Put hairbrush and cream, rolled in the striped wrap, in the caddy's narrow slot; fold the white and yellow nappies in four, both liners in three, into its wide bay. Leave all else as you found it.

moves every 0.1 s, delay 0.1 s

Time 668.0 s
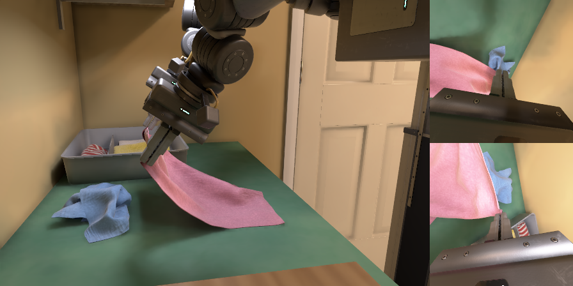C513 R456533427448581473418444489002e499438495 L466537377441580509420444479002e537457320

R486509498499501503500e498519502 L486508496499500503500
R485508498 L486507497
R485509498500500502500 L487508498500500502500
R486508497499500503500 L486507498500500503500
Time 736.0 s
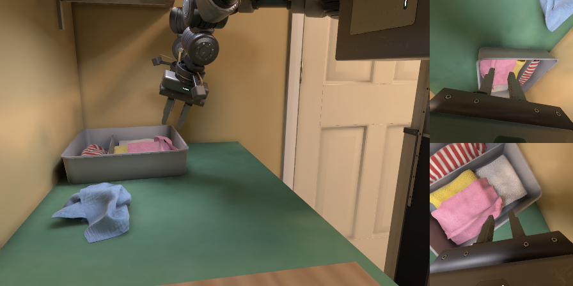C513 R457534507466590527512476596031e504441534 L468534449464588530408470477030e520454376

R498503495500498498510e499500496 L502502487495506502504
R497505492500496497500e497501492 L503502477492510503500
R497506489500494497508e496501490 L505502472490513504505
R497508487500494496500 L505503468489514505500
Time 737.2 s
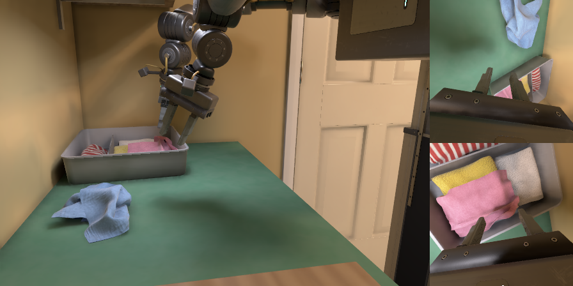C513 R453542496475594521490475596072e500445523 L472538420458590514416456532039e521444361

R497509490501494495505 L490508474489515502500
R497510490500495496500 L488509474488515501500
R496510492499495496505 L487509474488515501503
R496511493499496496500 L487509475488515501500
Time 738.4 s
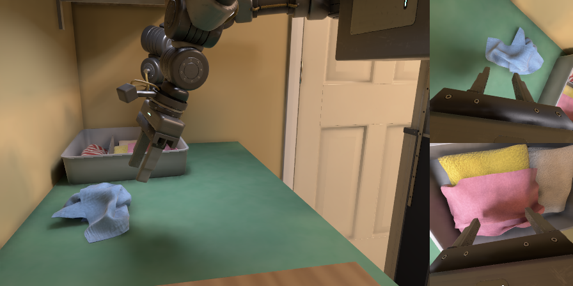C513 R449554487489598517469480593098e498455507 L459548391457590498457481588050e522449354

R500501499500499499503
R500499500
R500500501500500500500
R500500500 L500500501
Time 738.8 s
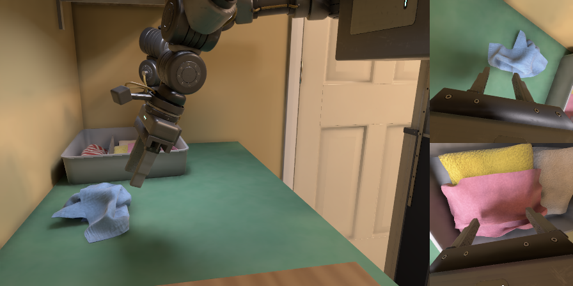C513 R449555486490598517467481592101e498456505 L457549388456590497461484591050e522449354

hold
hold
hold
R500502500
R500505501
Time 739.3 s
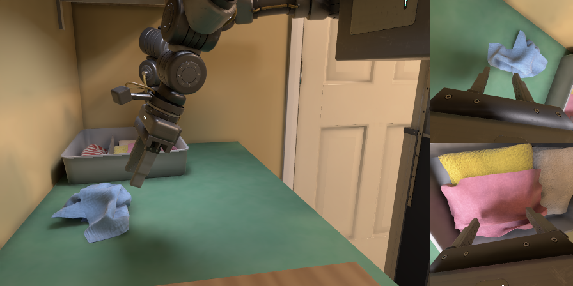C513 R449555486490598517467481593101e498456505 L457549388456590497461484591050e522449354

R500509501
R500511501
R501510500
R501508500501500501500
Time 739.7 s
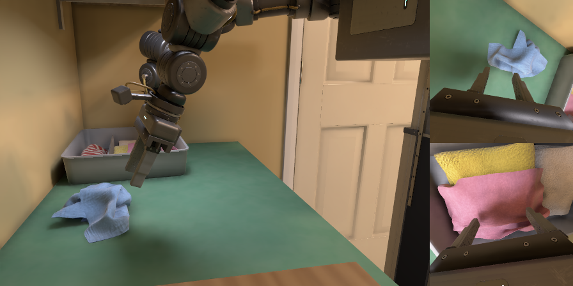C513 R449559486490598517467481593101e499459504 L457549388456590497461484591050e522449354

hold
hold
hold
hold
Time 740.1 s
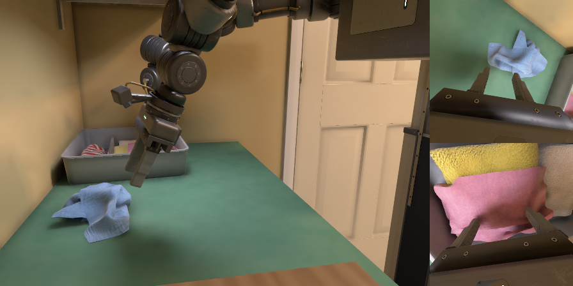C513 R449560486489598518468479592101e499460504 L457549388456590497461484591050e522449354

R500501501
R500502500
R500503500
R500503500
R500504500
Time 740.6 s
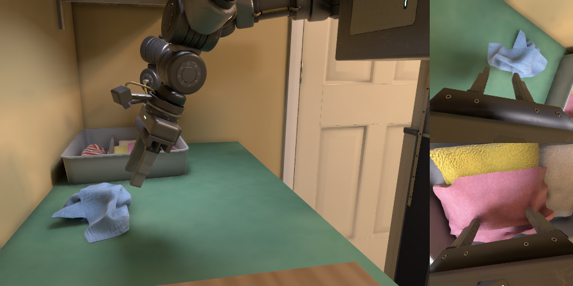C513 R449561486489598518468479592101e499460503 L457549388456590497461484591050e522449354

R500505500499500499500
R501505500
R500504500
R500504500500500500497
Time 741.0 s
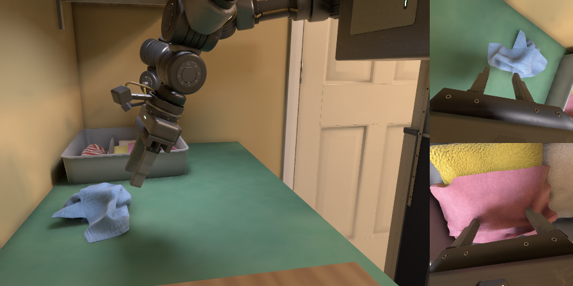C513 R449563486490598517467481593101e499462503 L457549388456590497461484591050e522449354

R500504500
R500504500
R500504500
R500505500
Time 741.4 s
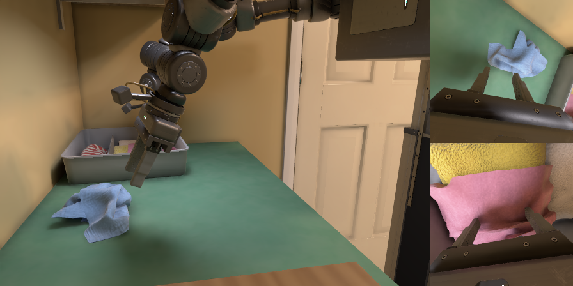C513 R449564486490598517467481593098e499463502 L457549388456590497461484591050e522449354

R500505500
R500499500
R500498500500500500503
hold
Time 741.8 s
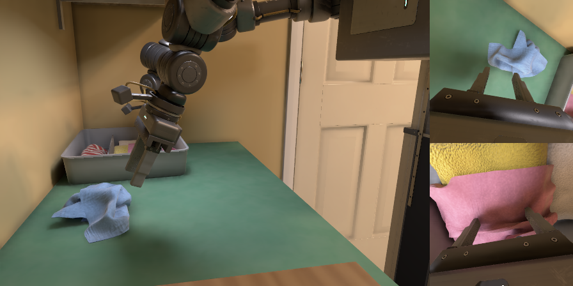C513 R449564486490598517467481593098e499464502 L458549388456590497461484591050e522449354

hold
hold
hold
R500500500500500500497
R501501500
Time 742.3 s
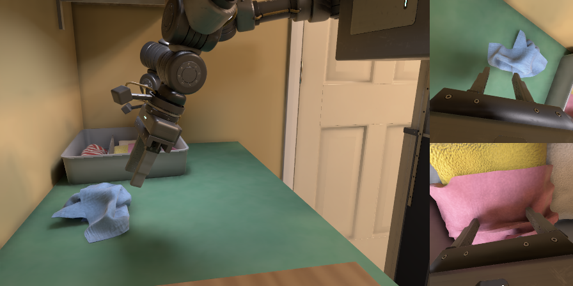C513 R449564486490598517467481593101e499463502 L458549388456590497461484591050e522449354

R503501501
R505501502
R506500502
R506501502
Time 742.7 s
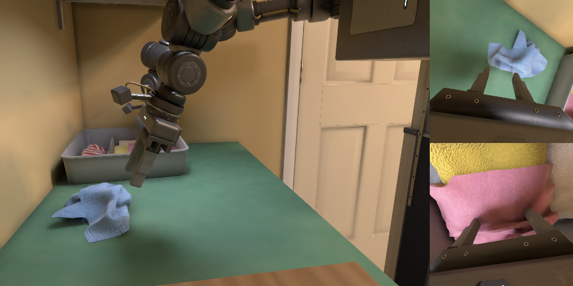C513 R450565486490598516467481593098e499463504 L457549388456590497461484591050e522449354

R506501502501500500503
R506501502
R507501502
R507501502
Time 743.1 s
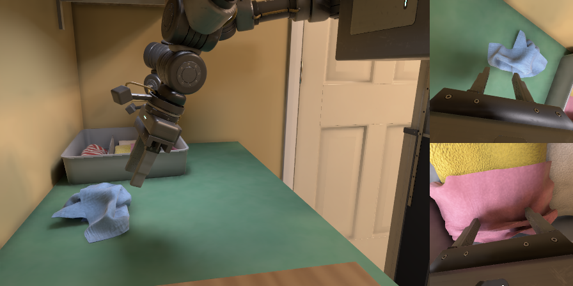C513 R452565487490598517467481593099e499462506 L457549388456590497461484591050e522449354

R506501502500500500497
R506501501
R506501501
R506501501500500500496
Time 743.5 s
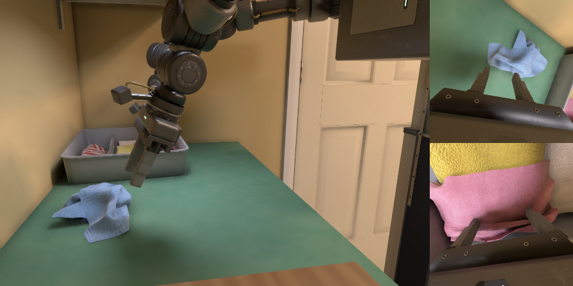C513 R454565488490598517468481593101e499462508 L457549388456590497461484591050e522449354

R506501502500500500509
R507501502
R507501502
R506501501
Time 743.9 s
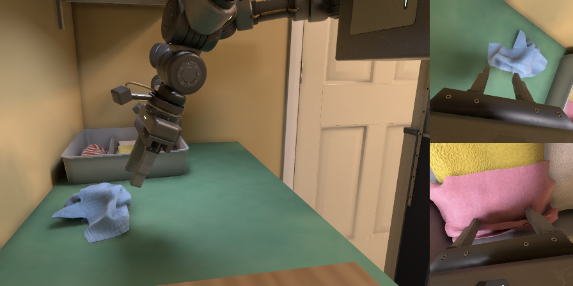C513 R457565488490598517468481593100e499461512 L457549388456590497461484591050e522449354

R504501501
hold
hold
hold
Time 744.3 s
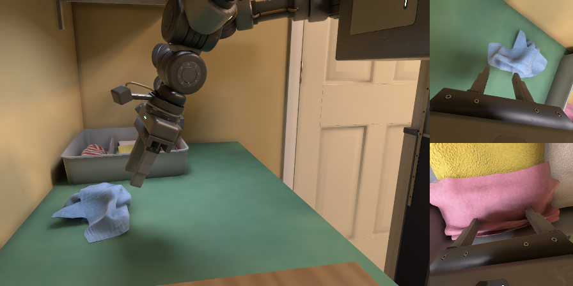C513 R458565488490598517468481593100e499461512 L457549388456590497461484591050e522449354

R500497500
R500494500
R500490500
R500487500501500500497
R500483499
